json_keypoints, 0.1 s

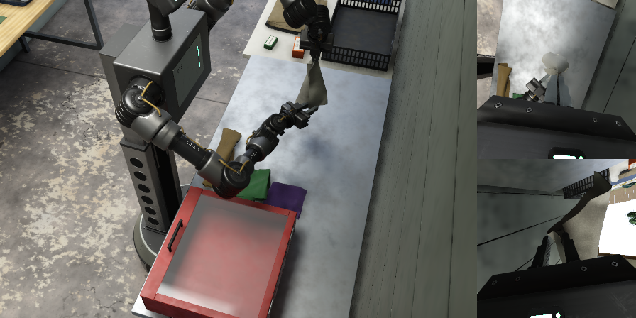R 534 205 197, 46 87 -18, -88 47 0, 25. L 522 219 419, -4 31 -95, 99 12 0, 2. Base. Camera 798 -1168 1545, -25 59 -77, 93 36 -3
{"right": {"points": [478.9, 100.8, 218.1, 553.9, 194.7, 196.5, 514.2, 215.7, 196.7]}, "left": {"points": [527.2, 182.6, 533.5, 533.2, 220.8, 419.3, 511.2, 218.0, 419.4]}, "base": [0.0, 0.0, 0.000]}

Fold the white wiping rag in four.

{"right": {"points": [478.8, 100.0, 218.4, 553.9, 193.8, 196.7, 514.2, 214.8, 196.9]}, "left": {"points": [527.0, 181.9, 533.8, 532.1, 220.0, 419.7, 512.0, 217.5, 419.7]}}
